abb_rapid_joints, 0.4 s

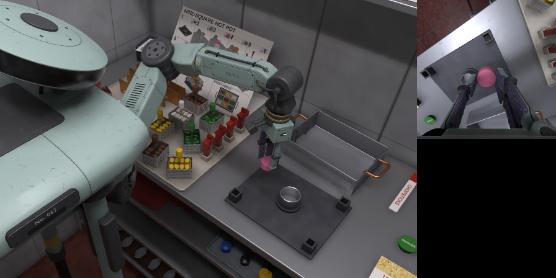R joints -26 114 75 107 -117 -97 -56, 588 -239 160, -1 1 -100, 51 86 1, 37. Torso joints 618. Base. Camera -165 -602 945, 59 45 -66, 64 -77 4
MoveAbsJ [-25.7,113.5,74.6,107.0,-117.4,-97.4,-55.7], vmax, fine, tool0;
g_MoveTo 37.3;
Set_torso [617.6];
Set_base [0.0,0.0,0.0];

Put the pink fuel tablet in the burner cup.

MoveAbsJ [-12.2,107.9,81.4,99.7,-109.1,-95.2,-59.2], vmax, fine, tool0;
g_MoveTo 27.7;
Set_base [-0.1,0.0,0.0];
